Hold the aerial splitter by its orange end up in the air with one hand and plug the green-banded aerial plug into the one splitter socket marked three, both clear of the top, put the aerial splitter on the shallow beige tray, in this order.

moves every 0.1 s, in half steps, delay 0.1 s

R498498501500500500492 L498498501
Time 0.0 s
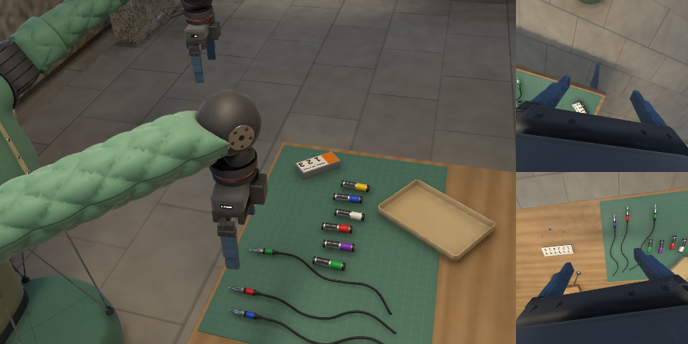C538 R481660408500600500518500598110e364622361 L453668567500600500518500598110e403633682

R500504506 L506502498499508498500
R501514518501500502489 L521508494498518499496
R505528534501500504500 L533514493497528497500
R510542549502500506492 L541518490496534495500
R511552559500500508500 L543520490495536495500
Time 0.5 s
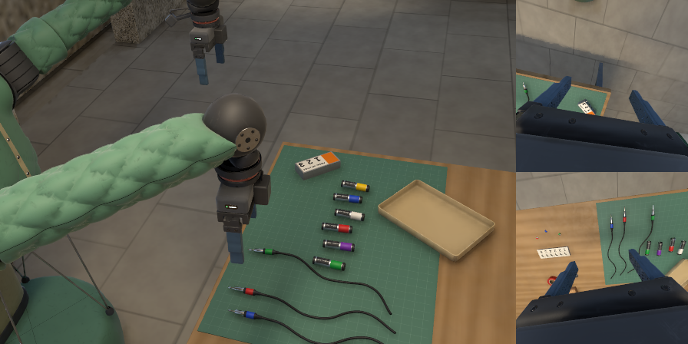C538 R482664413498600500518500598085e366623363 L458671566501600498532501595106e404634681

R513556567500500508491e556516536 L543520490495538495496
R512554565502500508500e555514539 L541518490496538495500
R512554565502500508492 L541518490496536495500
R512556563502502508500 L541518490495536495500e522514481
R513558567502502508491 L542518488495538495497
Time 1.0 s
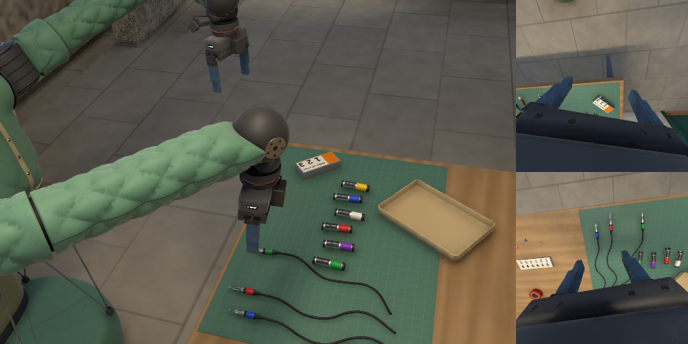C538 R486679430490600501518500598068e377627370 L470677564503600493562503579102e409639678

R513558567502500508500 L542518488496538495500
R512556565502500508492 L542520488496536495500
R512558565502500508500e560532550 L542518488496536495500
R512556563502500508491e556530551 L540518489495536495496
R512556565502500508500e557532555 L540518489495538495500
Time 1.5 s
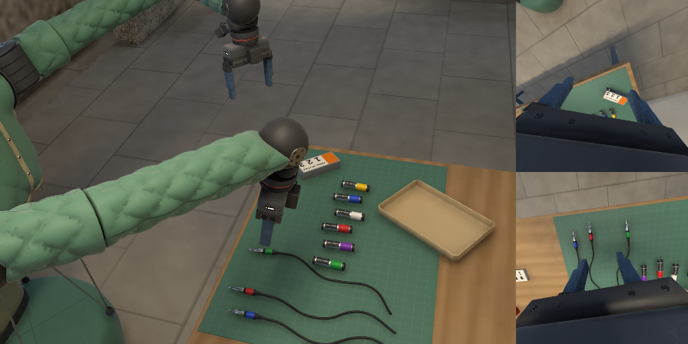C538 R490695447483598503518500598042e389633379 L482682561504599488585503553095e413643675

R512556563502500508492 L540518489496536495500
R511558559502500508500 L542518488496536495500
R507560554502502508500 L542518488495536495496
R502562543 L540518489495538495500e527518471
R494564529501500502500 L540516487495538495500
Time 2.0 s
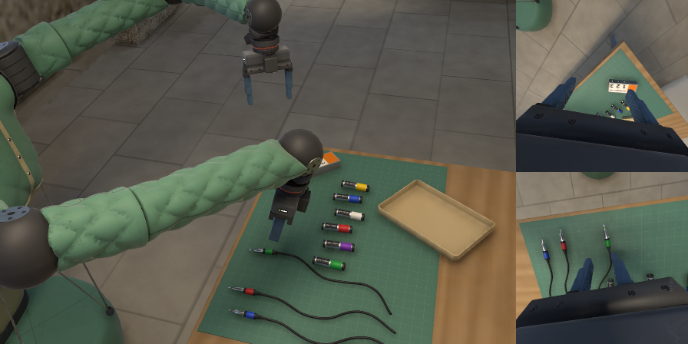C538 R494711463475597505519500598034e401640390 L493688558502598482598502522091e418648671

R487554514 L538516487495536497500
R487542506e513528511 L538518487494536502496
R492522500 L538518487495536504500
L540520489494538502500
L538520489494536502500
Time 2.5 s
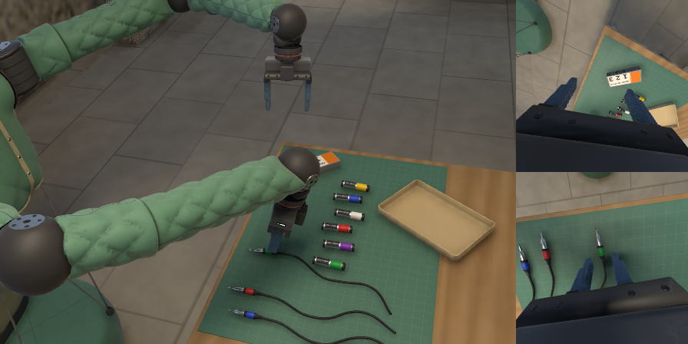C538 R492723467475597505519500598034e403645391 L504694555495597478599503488087e424652664

L538518489496536501497e537520448
R498496499 L538516489496536501500e533516449
L538516489494536502500
L539518491494536502500
L538518489494538502496
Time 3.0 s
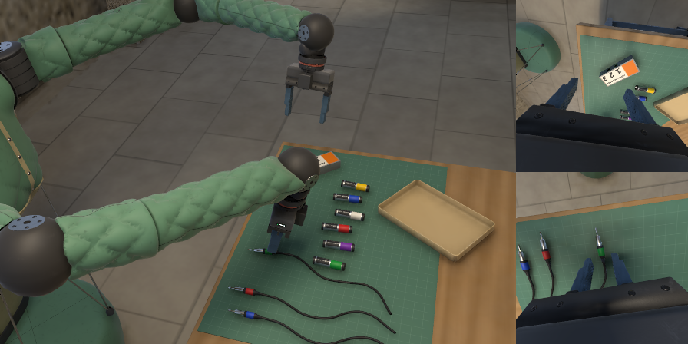C538 R492723466475597505519500598034e403646391 L515699553485596476590503456084e431656654

L538520489497538503500
L539518491497536503500
L537518490494536502500e536520428
L537518490494536502496e535518424
L537520492496536501500e532520420
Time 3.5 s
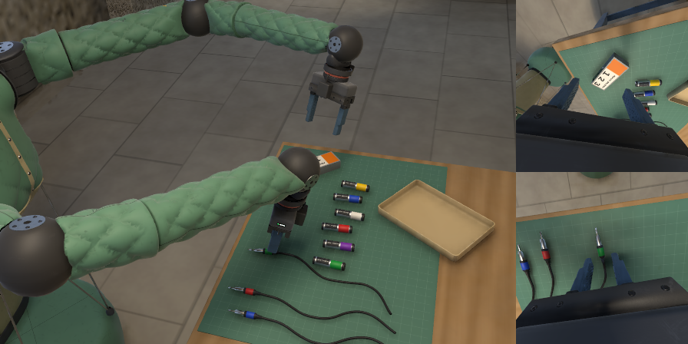C538 R492723467475597505519500598034e403645391 L526705551474594478569503428076e438661641

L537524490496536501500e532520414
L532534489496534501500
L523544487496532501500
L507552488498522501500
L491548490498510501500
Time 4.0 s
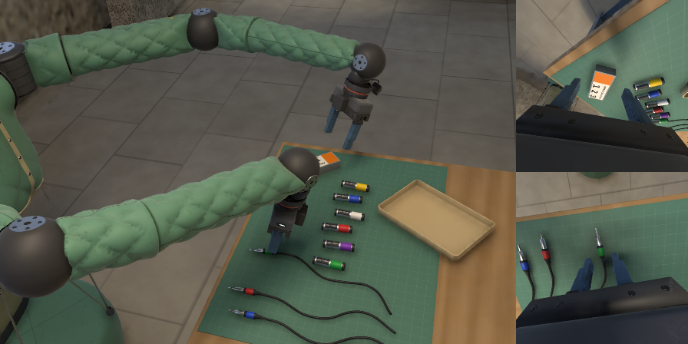C538 R492723466475597505519500598034e403646391 L535715548466593484544500410076e444665625

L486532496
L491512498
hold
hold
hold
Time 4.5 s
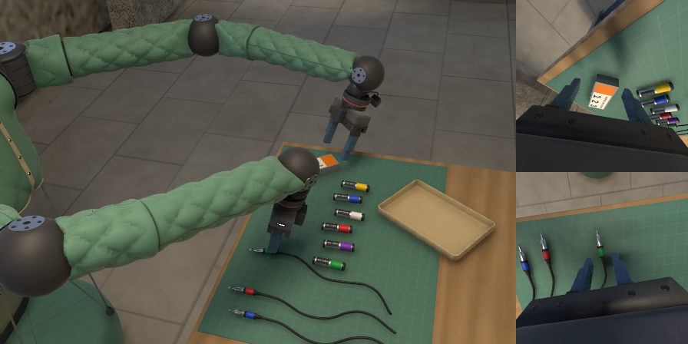C538 R492723466475597505519500598034e403646391 L533721547466593484542500409076e444669625

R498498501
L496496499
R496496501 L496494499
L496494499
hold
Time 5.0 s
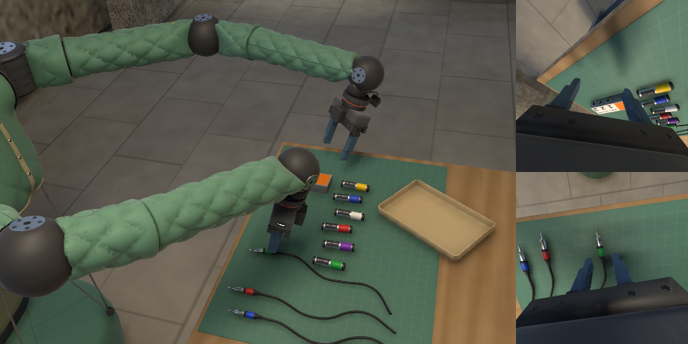C538 R492723467475597505519500598034e403646391 L533721547466593484542500409076e444669625

R498496499
hold
L497496497502502499500
R498500499 L494496485502512499500e511500457
R496502499 L490496474500524500500
R496504499 L488496464500532500500
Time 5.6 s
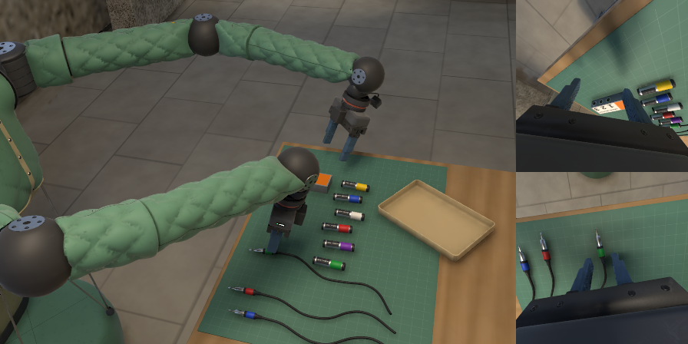C538 R491723467475597505519500598034e403646391 L532721545465593487537500407076e445668624

R496506499 L487496462500532500500
R496506499 L487496460500534500500
R496506499 L488496464500534500500
R496504499 L487496460500534500500
R496506499e512518511 L489496462499534498500e511500430
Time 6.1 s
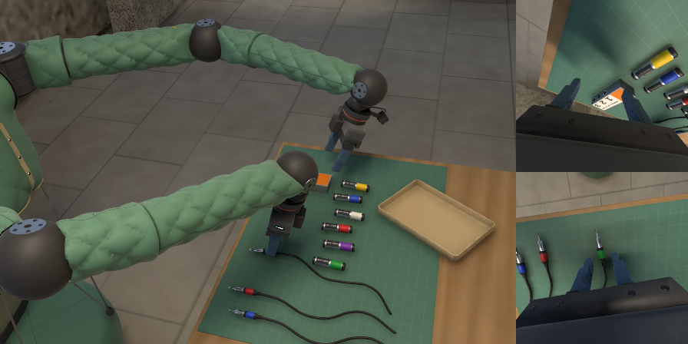C538 R491725467475597505519500598034e403646391 L530721535462593497507500400076e447668614

R496506499e512516513 L489496462500534500500e511498430
R496506501 L490496463502534499500
R496504501 L489498462502534499500
R496506501501502502500 L490500463500532500500
R496506499 L486508473500526500500
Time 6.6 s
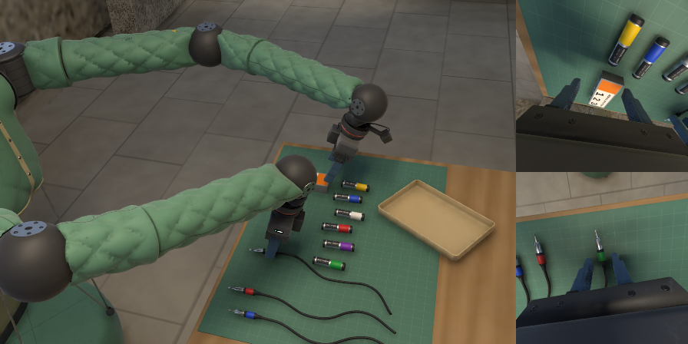C538 R490728467475597505519500598034e403647391 L528721525463593510476501403076e449666603

R496506501 L485518483499518498500
R496504501 L484524494499510498500
R496504501 L486528502
R496504501 L487528506e503524487
L489522505e501518487
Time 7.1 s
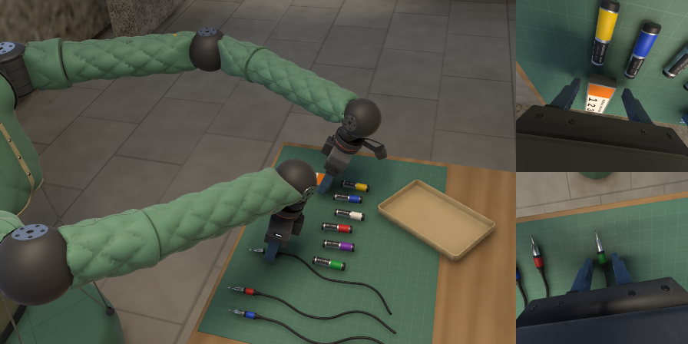C538 R490730466474596505520500598034e403649390 L524727522465593514465501406076e449668601

L490512503
R498498501
hold
R498498501502500499492 L499496502500500500492
hold
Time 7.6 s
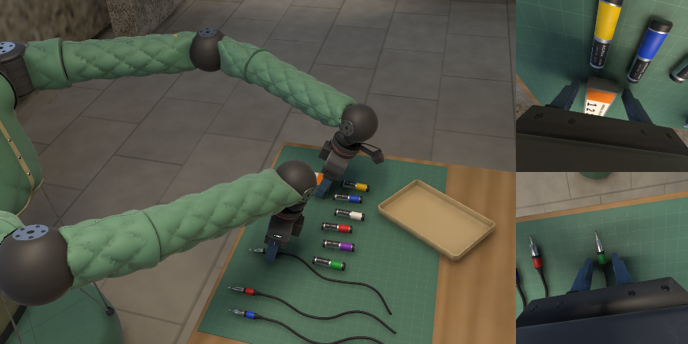C538 R490730466474596505520500598034e403649390 L523730523465593514465501406076e449669602

L498496501
hold
R498496501498500501474 L498496501500500500460
L498498501500500500460
L498498501500500500460
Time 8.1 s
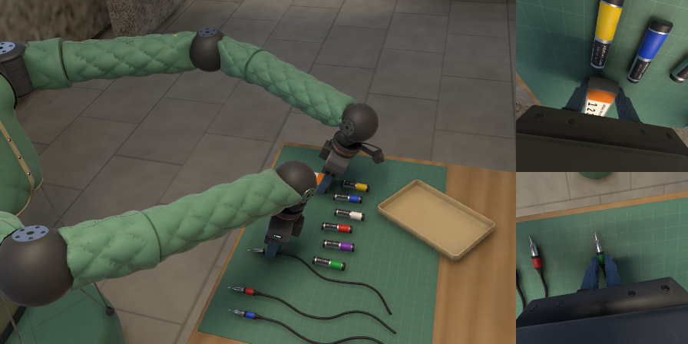C538 R490730466474596505520500598012e403649390 L523729523465593514465501406047e449669602

L496498501500500500490
L496498501498500501490
L498498501498500501490
hold
hold
hold
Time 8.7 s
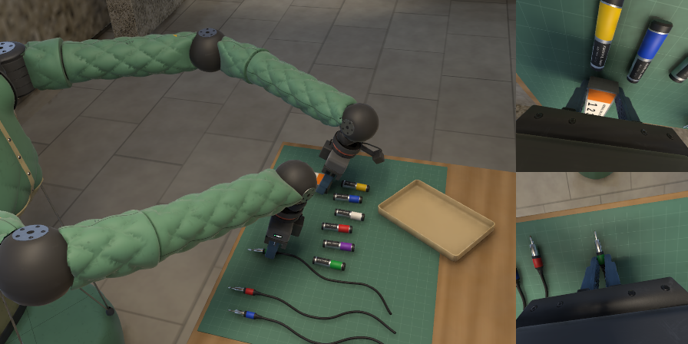C538 R490730466474596505520500598011e403649390 L523729523465593513465500406047e449670602

hold
R498476501 L498476501500500500500
R498454501 L498456501
R498440501500508500500 L496444501500494500500
R497442503500516500500e506484513 L494448500500486500500e505488480
R497446503499524502500 L496454499501476502500e502492479
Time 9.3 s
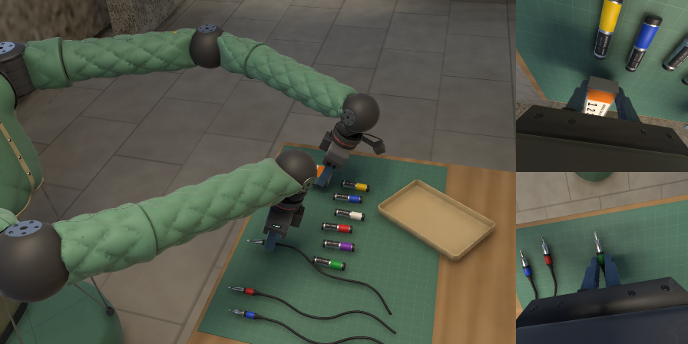C538 R490722466474596506523500597011e402646390 L523722523465593513468501405047e449667603

R499448502497532503500 L497460497499468502500e501496483
R499452502497536503500 L499466496499464502500
R499454502497536503500 L499464496501462502500
R499450502499536502500 L497462497501464502500
R499452502499536502500 L495462497498464501500
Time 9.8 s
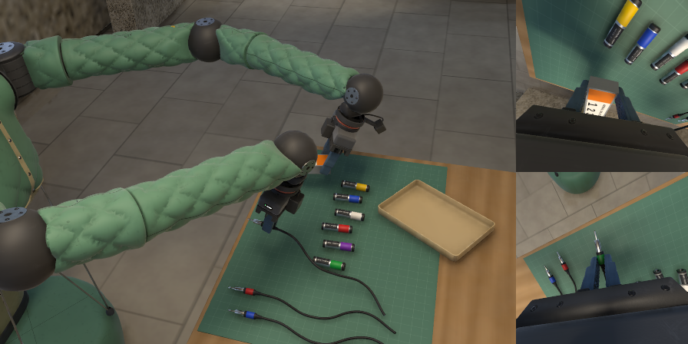C538 R490709467474596512550503586011e400639389 L523712522461592501498500400047e448663605

R499452502499536502500 L495464497498464501500
R499452502497536503500e503484512 L498464499499464502500e501498496
R499452502497536505500e503482512 L499464496499464502500e498496492
R499452502497536503500e503484512 L499462496499464502500e500496494
R500452500499536502500e503486510 L499466496499464502500
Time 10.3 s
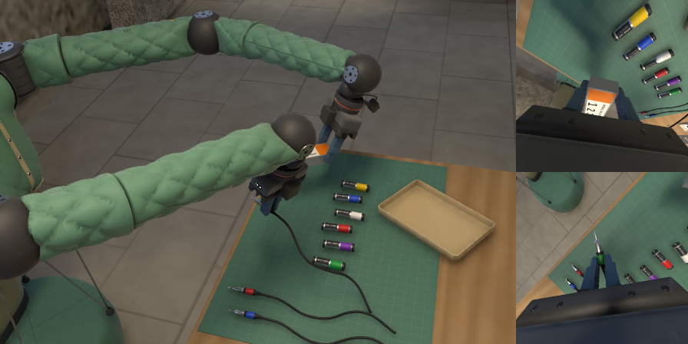C538 R490697467476595518576507565011e397632388 L523704520462592487530500405047e447661610

R500454500499536502500 L501464496499464502500
R502454501499536502500 L502464493500464500500
R503456503497536503500 L502464493500464500500
R505458503497534503500 L502466493498464501500
R505458505499534502500 L502466493498464501500
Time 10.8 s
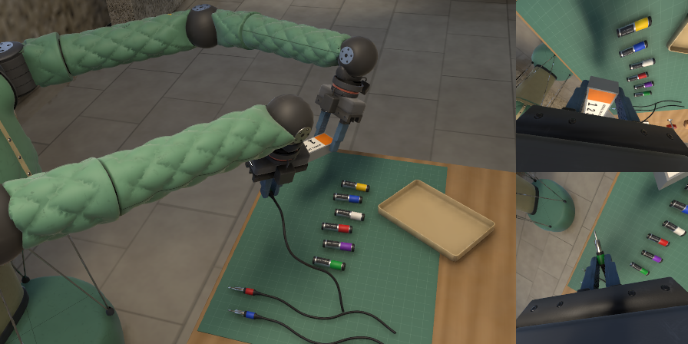C538 R491686468481595523593510537011e394625387 L524695519467591475560500420047e446658615

R507460504499536504500 L504466491498464501500e502492493
R509460504499536504500 L503468489498466501500e500490494
R511462503499536502500e510486522 L506466490498464501500e501494496
R516464504499536502500e510486522 L506466492496464501500e501496496
R516464506499536502500e513488523 L507466490496464501500
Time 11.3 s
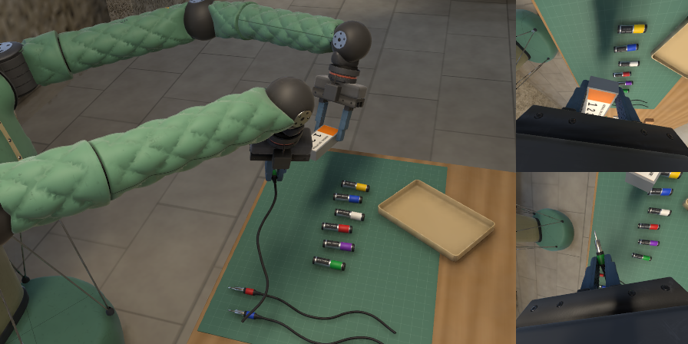C538 R494677469486595528599513505011e392619389 L526687516477591465583499444047e445654620

R518466505499536502500e515492525 L507468488498464501500
R522468504501536502500e516492527 L506466486498464501500
R524468506501536504500e519496530 L508466485498464501500
R525472507501534504500 L509468487498464501500
R529476506501534502500 L511470487498464501500
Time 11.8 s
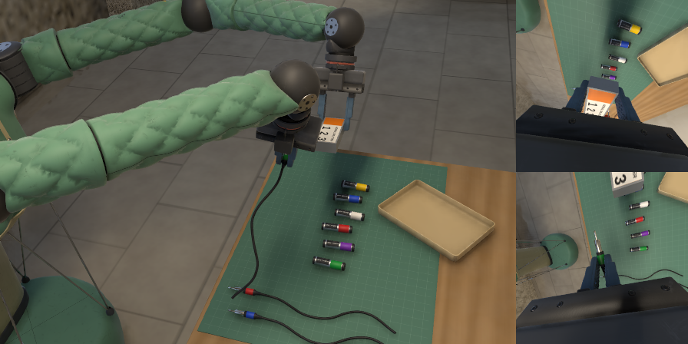C538 R500669470492595531595517473011e391613393 L528680513489590457596499474047e443650623

R533478505501536502500 L511468487498462499500
R533478507501536502500 L510468485498464499500
R538480510501536502500 L510468485498464499500e505484480
R540482509501536504500 L510468485498464501500e502480479
R542484509501536504500 L511466487498464501500
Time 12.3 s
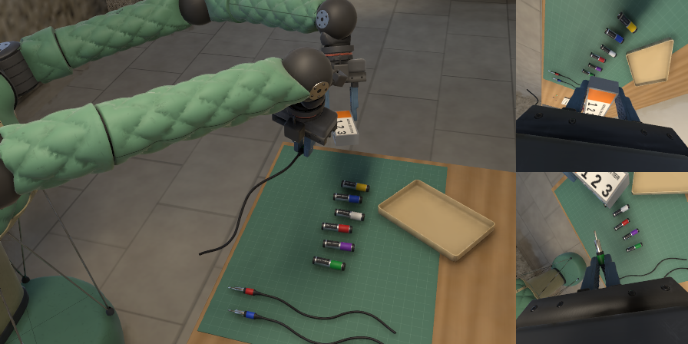C538 R510664472500594533580520444011e394610398 L532673509504589455600499507047e442645624

R541484507502536501500 L511470487498464501500
R541482507502536501500 L510468485498464499500
R540484508502536501500e533506549 L508466485498464499500
R537484506501534502500 L509468487498466499500
R531484508501528502500 L509472489500470500500e503480468
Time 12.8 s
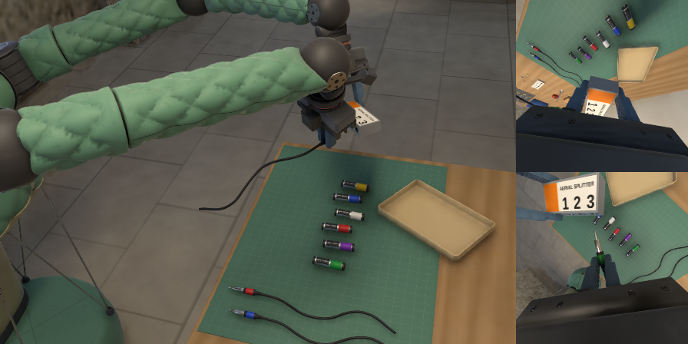C538 R522661474508594534557523421011e398608407 L535665505519588457592500539047e441637623

R518490503500516500500 L504482493500482500500
R504496501500506500500
hold
hold
hold
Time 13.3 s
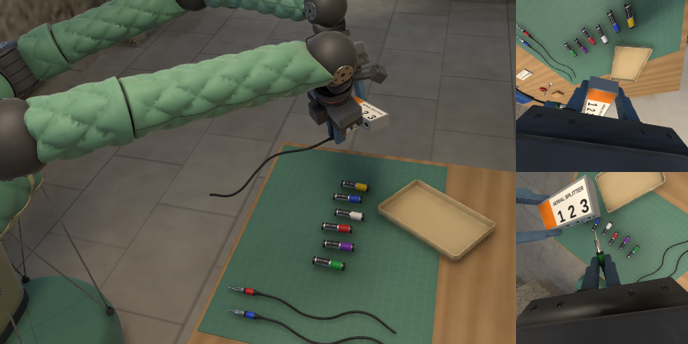C538 R526659475511594533549524416011e400607411 L537663504523588459587500549047e440633621

hold
R495496497
hold
R497496497
hold
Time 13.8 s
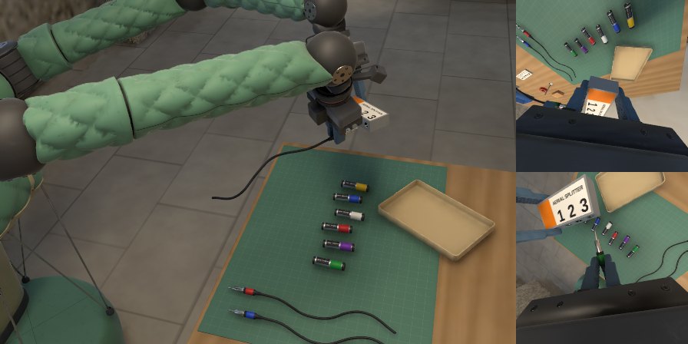C538 R525659475511594533549524416011e399607411 L537663504523588459587500549047e440633621

L498496499
hold
hold
hold
hold
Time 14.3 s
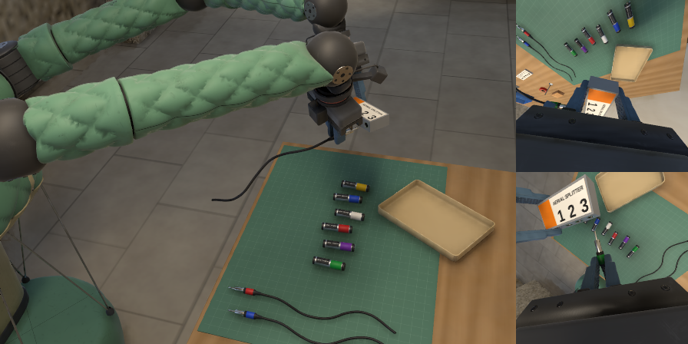C538 R525659474511594533549524416011e399607411 L537663504523588459587500549047e440633621

hold
hold
hold
R507500509502504499500
R515504517502506499500
R517504516
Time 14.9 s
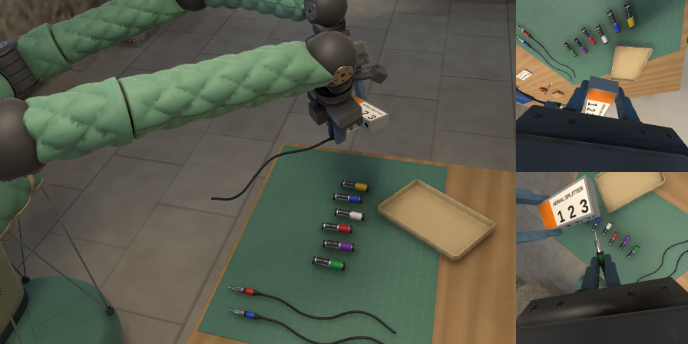C538 R526659475511594533548524416011e400607411 L537663504523588459587500549047e440633621

R514498513
R513494511499500498500
R513496509
R515496508 L496494499
R515496508
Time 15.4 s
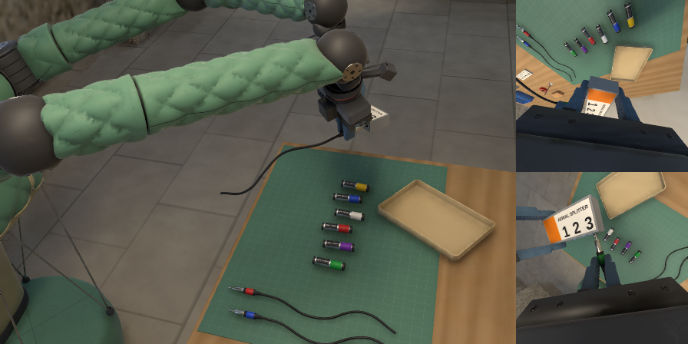C538 R531660479512594533547524415011e403609416 L537663504523588459587500549047e440633621

R513498509
R514498506500498500500
R514496506
R515496508499496498500
R517496508499496498500 L492494494499504498500
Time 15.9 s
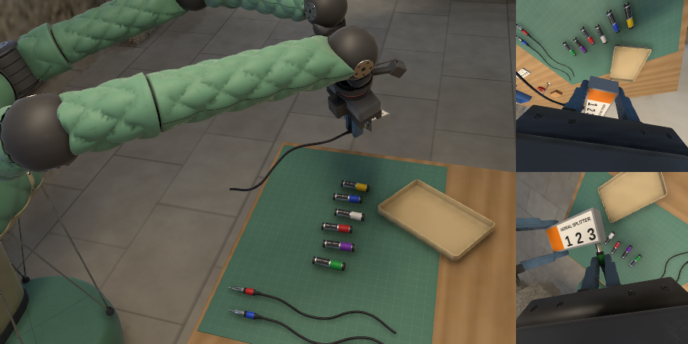C538 R536660481511594533548524416011e408612423 L537663505524588460586500551047e440633621

R517498508500496500500
R517498510
R515498510499500498500
R515498510 L484494488
R514498513
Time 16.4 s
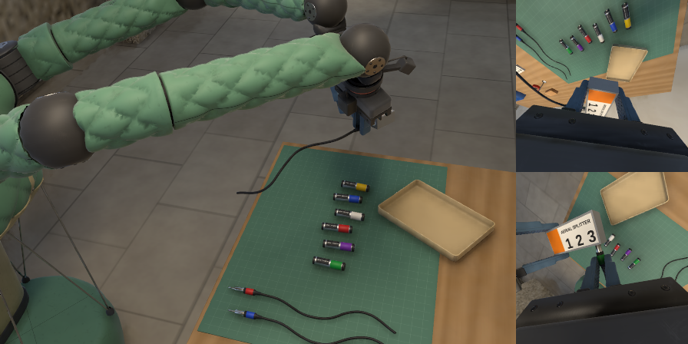C538 R539660482508594533552524418011e411616429 L538663506527588461584499555048e440632622

R514498513
R514500513
hold
R505500509
R495500505
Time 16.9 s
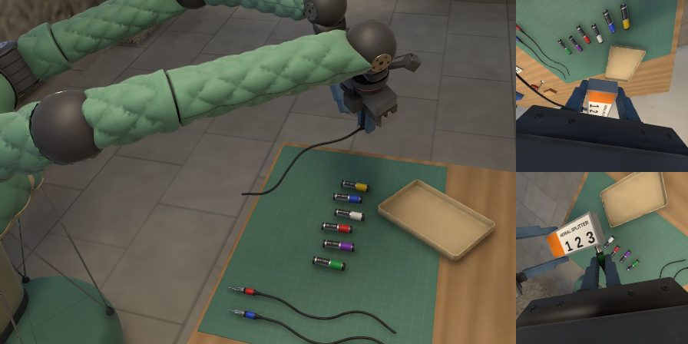C538 R541660483508594532552523418012e413617432 L539663506527588461583499555049e440632622

R488500501503508497500
R483498499503510497500
R483498499503510497500
R485498500503508497500
R488498501
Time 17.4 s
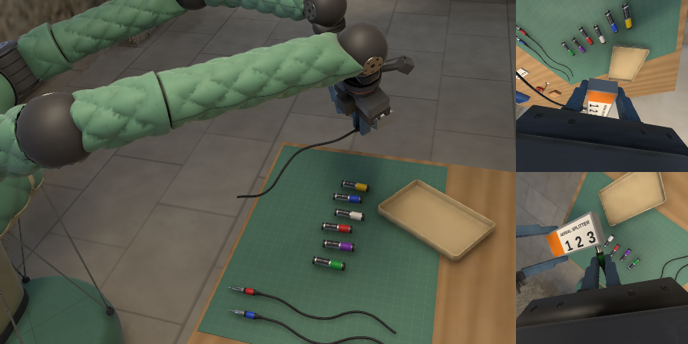C538 R538660482511594532549523416012e410614426 L537663505525588460586499551049e440633622

R492498502502504499500
hold
L494496493
hold
hold
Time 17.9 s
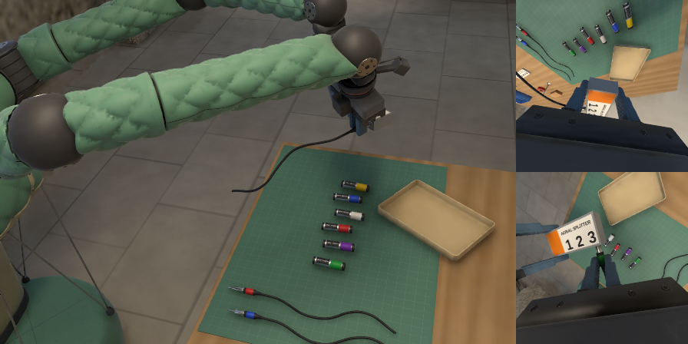C538 R537660482512594533548524416011e408613424 L537663505524588459586500551048e440633621

R501498502500498500500
R505496503500494500500
R509498504500494500500
R510498506502496499500
R510498506502496499500
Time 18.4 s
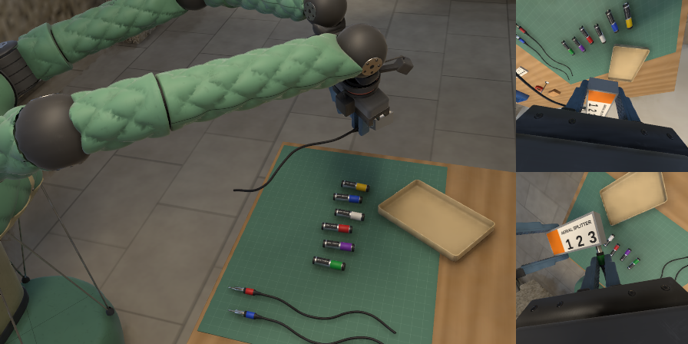C538 R538660482509594533552524418011e410614426 L538663505525588460585500553048e440633621

R510496506499494498500
R508496506499494498500
hold
R503498503501504498500
R504498505501508498500 L487496489
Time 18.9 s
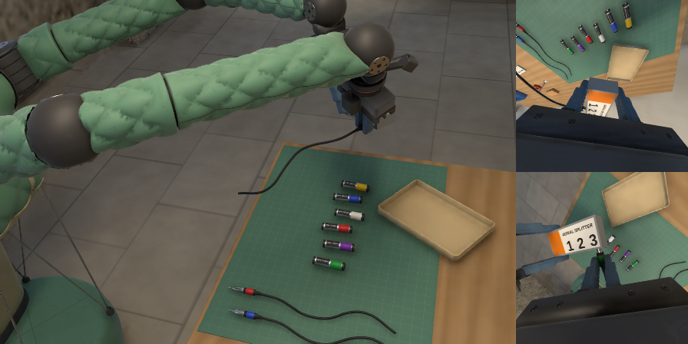C538 R540660483508594533555524420011e412617429 L538663505526588460584499554048e440632622

R504498505501512498500
R502498506501512498500
R504498505
R505496505501502498500
R505498505501498498500
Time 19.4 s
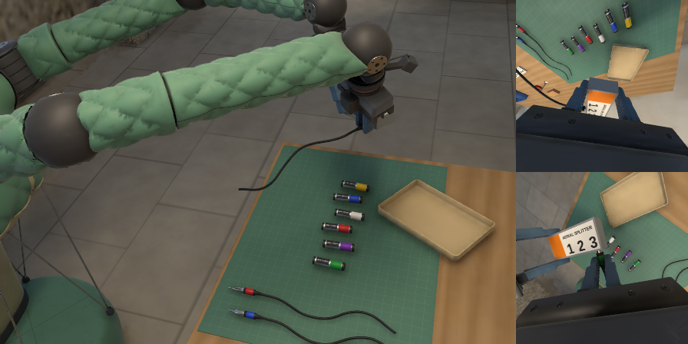C538 R540660483509594533551524418012e412616429 L538663505526588460585499553048e440633622

hold
R503498503501500498500
hold
hold
hold
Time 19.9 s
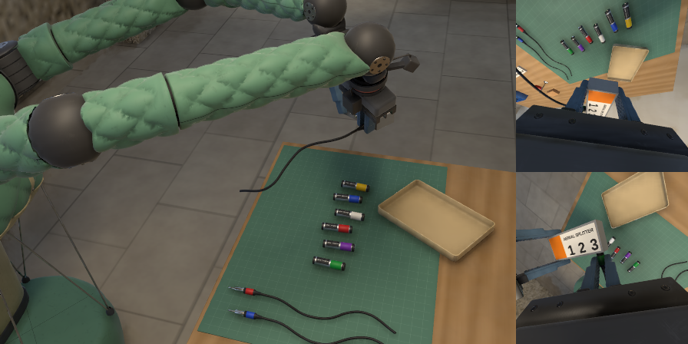C538 R541660483509594533553524419011e412617430 L538663505526588460585499553048e440632621

hold
hold
hold
hold
R503496503499500498500
R505496505499498498500
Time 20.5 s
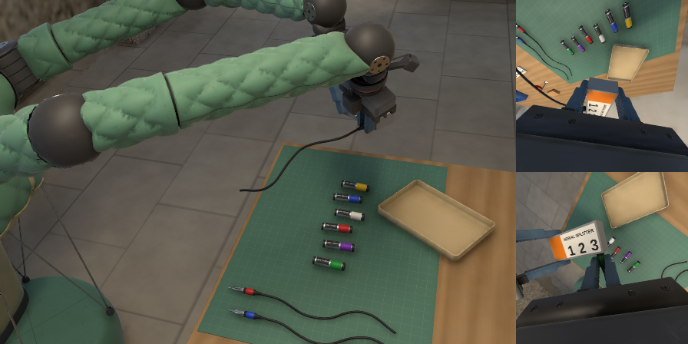C538 R541660483509594533553524419011e412617430 L538663505526588460585499553048e440633622

hold
R501498502
R493498498502504499500
R488496495502506499500e511514516
R486496494502506499500
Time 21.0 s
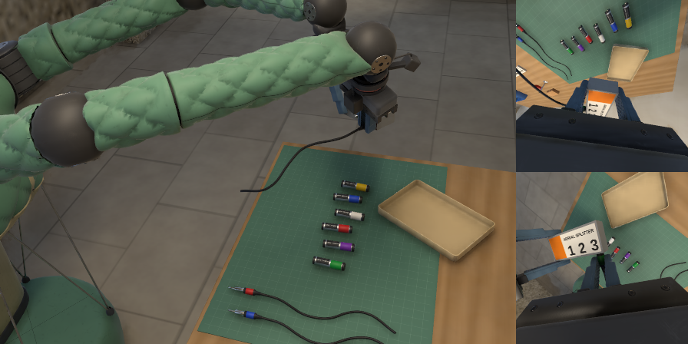C538 R541660483508594533553524419011e413617431 L538663505526588460585499553048e440633621

R486496496500506500500
R488496495
R491496496500502500500
hold
hold
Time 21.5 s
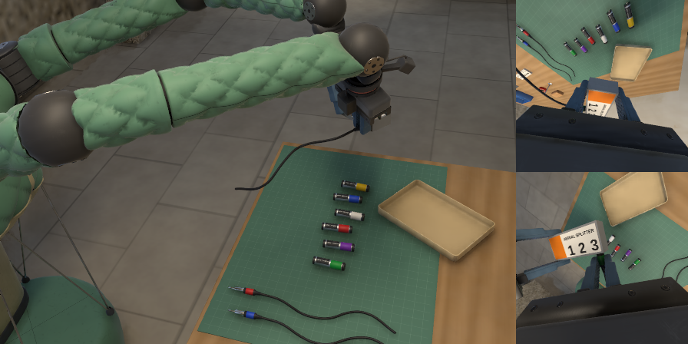C538 R539660482510594533550524417011e410614428 L537663504524588459587500550048e440633621

hold
R496496499500500500521
hold
hold
hold
R494492493500500500504
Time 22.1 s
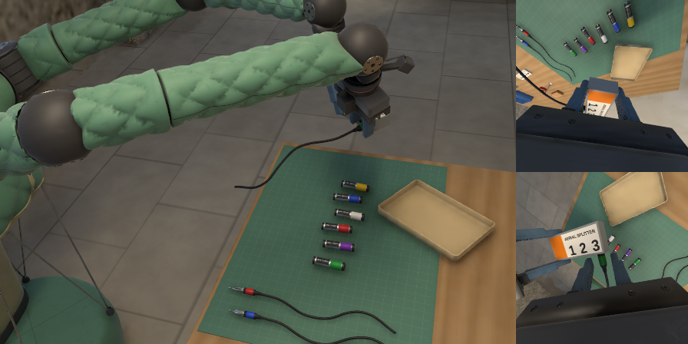C538 R539660482510594533550524417032e410614428 L537663504524588459587499550047e440633621

R488478487
R483462476500500500509
R473450458
R469448440500500500525 L503496497500498500500
R467456420 L525498493501496502500
